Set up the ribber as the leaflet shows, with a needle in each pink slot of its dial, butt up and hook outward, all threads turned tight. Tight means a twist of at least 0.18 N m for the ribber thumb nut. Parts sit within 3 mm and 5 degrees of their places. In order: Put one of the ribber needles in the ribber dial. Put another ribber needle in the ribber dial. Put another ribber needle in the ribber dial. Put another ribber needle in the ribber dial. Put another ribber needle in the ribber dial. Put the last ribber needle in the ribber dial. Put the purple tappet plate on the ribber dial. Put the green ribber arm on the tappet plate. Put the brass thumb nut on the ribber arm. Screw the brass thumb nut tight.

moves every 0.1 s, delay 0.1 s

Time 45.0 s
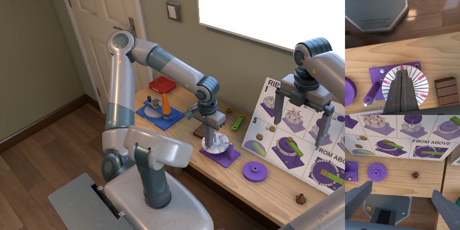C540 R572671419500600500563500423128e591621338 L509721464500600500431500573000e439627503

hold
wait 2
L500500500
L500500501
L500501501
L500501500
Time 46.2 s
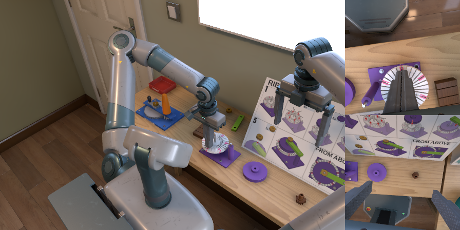C540 R572671419500600500563500423128e591621338 L509723465500600500431500572000e439627504

L500502499
hold
hold
hold
L499500499500500500513
hold
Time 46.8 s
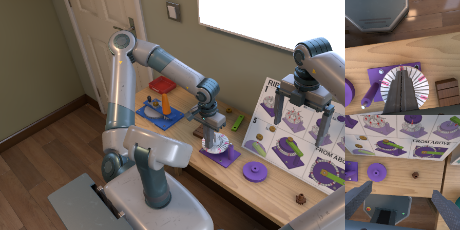C540 R572671419500600500563500423128e591621339 L509723465500600500431500572000e439627504

hold
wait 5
L500498500
L500495500
L499491500
L498486500500501499500
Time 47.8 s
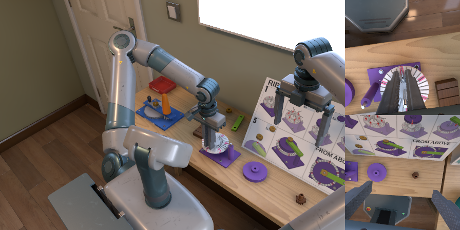C540 R572671419500600500563500423128e591621338 L509723465500600500431500572013e439627503

L496483504500504500500
L493481511500508500500
L492482523500515500500e478513510
L493486535500524500500e476522515
L497492544500531500500e479527517
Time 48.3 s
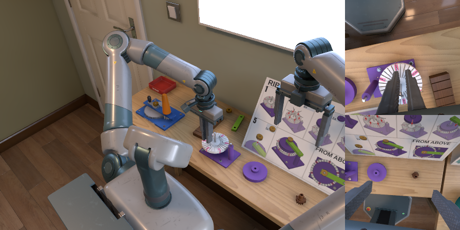C540 R572671419500600500563500423128e591621338 L507716468500600500438500578013e433628504

L502497548500535500500e486527516
L507500549501537500500e493526515
L511502548501538500500e500524513
L515504547501539500500e506521511
L518506546501538500500e510519510
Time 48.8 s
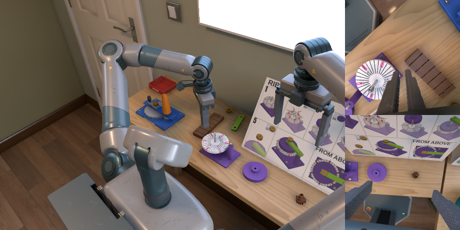C540 R572671420500600500563500423128e591621338 L508715489500600499485501599013e426639511

L521507545501538500500e515517509
L523510544501538499500e519515507
L525512541501536499500e523506503
L526514537501533499500e526504501
L524515529501527500500e525506502
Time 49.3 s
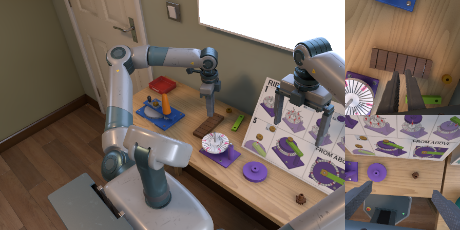C540 R572671420500600500563500423128e591621338 L517720511500600499546501589013e434646515

L519516520501520500500
L512514512501512499500
L506512505501506499500e508502500
L502509501501503499500e505498498
L501505499e505494497
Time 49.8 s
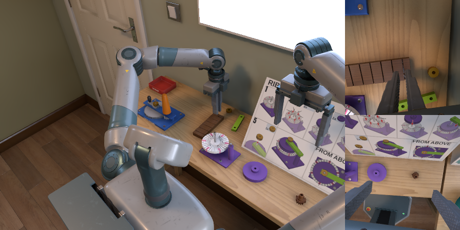C540 R572671420500600500563500423128e591621338 L523726519500600499565501576013e439649516

L500503499e504496498
L500501499
hold
hold
L500502499
L501505499
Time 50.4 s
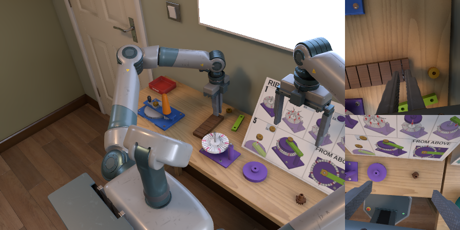C540 R572671419500600500563500423128e591621338 L524728519500600500566500575013e439647515

L501508499
L500508499
L500507499
L499505499
hold
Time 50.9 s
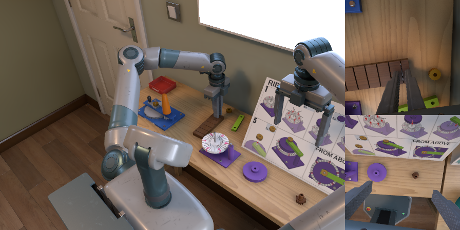C540 R572671420500600500563500423128e591621338 L524731519500600500566500575013e440648515

hold
hold
L500499499500500500487
hold
hold
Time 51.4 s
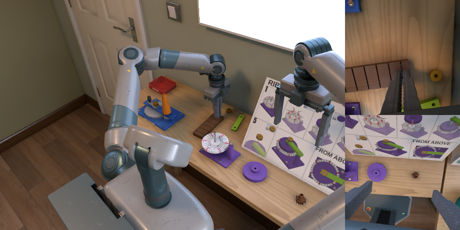C540 R572671419500600500563500423128e591621338 L524732519500600500566500575000e440649515

hold
hold
hold
L500496499
L500492499
L499487498
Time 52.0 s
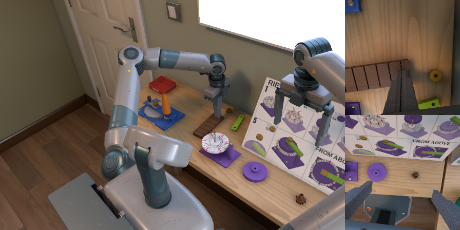C540 R572671420500600500563500423128e591621338 L524731519500600500566500575000e440648515

L499482496500499500500
L497476491500498500500
L494470484500496500500
L487467468500492500500e489483493
L481467454501488500500e485480491
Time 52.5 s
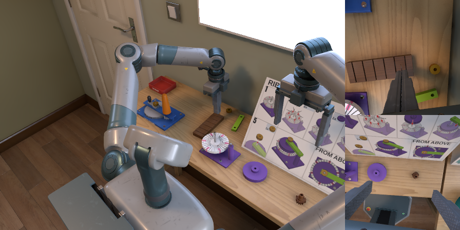C540 R572671420500600500563500423128e591621338 L522721514500600500562500578000e437643513

L476473443500484500500e484479490
L474481437500483501500e485479489
L473490435499482501500
L473498435499482501500
L476506442499484500500
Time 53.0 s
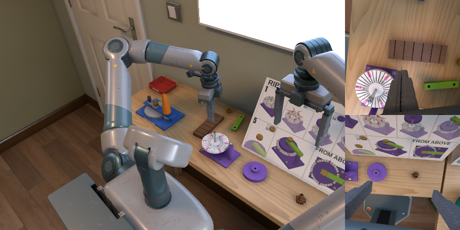C540 R572671419500600500563500423128e591621338 L513714490500600501543499590000e431635509

L479511451499487500500
L486514466499491500500e505496498
L491515479e507501501
L496513489499497501500e506504503
L498510495
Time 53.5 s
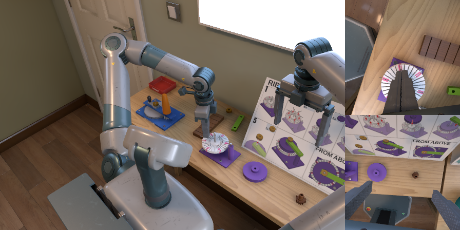C540 R572671419500600500563500423128e591621339 L507719473500600500529500596000e431630506

L499506497
L499503499
L499501499
hold
hold
hold
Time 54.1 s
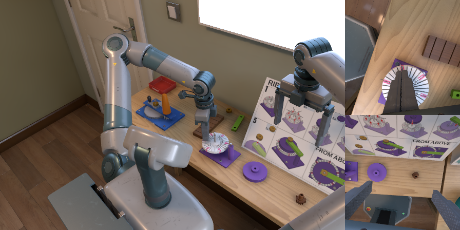C540 R572671419500600500563500423128e591621339 L506721473500600500528500596000e432631506

L500499500500501499500
L500500500
L500501500
hold
L500502499
L500502499
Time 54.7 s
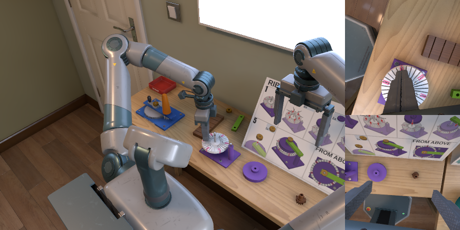C540 R572671419500600500563500423128e591621339 L507722473500600500529500596000e432631506

L500503499
L500503499
hold
L499502499
hold
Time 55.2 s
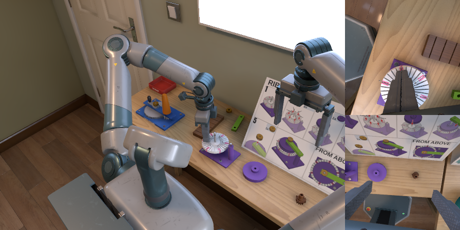C540 R572671419500600500563500423128e591621339 L507723473500600500529500596000e432632507

hold
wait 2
R497504501500500500492 L500500499500500500513
R494510504500499500476
R490519507
R486527510500499500471
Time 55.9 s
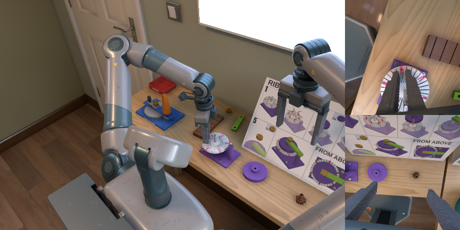C540 R571673420500600500564500423104e591622340 L507724473500600500529500596013e432632507

R480539514501498500500e505509517
R475549518501498500470e505512524 L499498499
R472556521500497500500e504515530 L499496499
R470559523e503518536 L499493500
R469560523500497500500e502520538 L500488500500501500500
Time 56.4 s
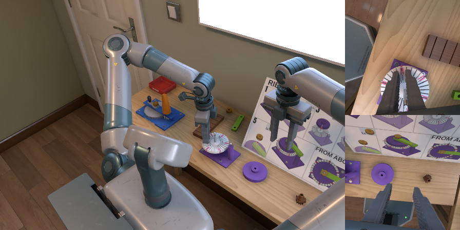C540 R561693428500600499566499425046e593627351 L507723473500600500529500596013e432631507

R470560523501497500500e501521539 L500484502500503500504
R474557519e501522536 L501481508500509500500
R479552515501498501500e501522531 L502481517501516500507
R485542510 L503483528500526500500
R491531505 L504485538500535500507
